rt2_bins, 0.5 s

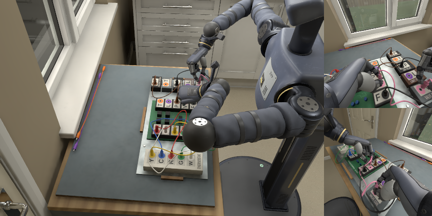R 352 -181 92, -23 44 -86, 87 49 2, 0, tips 15 37 124, 16 59 125, 6 45 63, -11 43 56, -22 42 51. L 411 -60 89, 6 -51 -86, -100 0 -7, 0, tips 15 -37 124, 16 -59 126, 7 -45 63, -10 -43 56, -22 -42 51. Base. Camera 445 889 977, 5 -70 -71, -100 -8 1

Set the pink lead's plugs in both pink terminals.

0 128 128 118 128 126 128 255 128 128 128 128 128 128 128 128 128 128 128 128 128 128 128 127 127 118 127 108 128 254 128 128 128 128 128 128 128 128 128 128 128 128 128 128 128 128 128 128
